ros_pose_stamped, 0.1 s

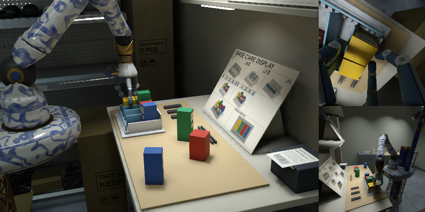R 465 168 952, -1 -3 -100, 21 98 -3, 49, tips 0 -67 146, 13 8 146, -13 8 146. Base. Camera 62 -1067 1388, 38 86 -35, 91 -42 -4
pose: {position: {x: 0.4654, y: 0.1681, z: 0.9522}, orientation: {x: -0.104, y: -0.994, z: 0.014, w: 0.002}}
gripper: {position: 0.0494}
thumb: {thumb_x: 0.0000, thumb_y: -0.0670, thumb_z: 0.1464}
index: {index_x: 0.0135, index_y: 0.0079, index_z: 0.1456}
middle: {middle_x: -0.0130, middle_y: 0.0083, middle_z: 0.1461}
base: {forward: 0.0000, left: 0.0000, turn_left: 0.000}

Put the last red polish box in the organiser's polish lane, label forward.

pose: {position: {x: 0.4668, y: 0.1687, z: 0.9649}, orientation: {x: -0.109, y: -0.994, z: 0.014, w: 0.002}}
gripper: {position: 0.0475}
thumb: {thumb_x: 0.0000, thumb_y: -0.0659, thumb_z: 0.1465}
index: {index_x: 0.0124, index_y: 0.0070, index_z: 0.1456}
middle: {middle_x: -0.0130, middle_y: 0.0073, middle_z: 0.1461}
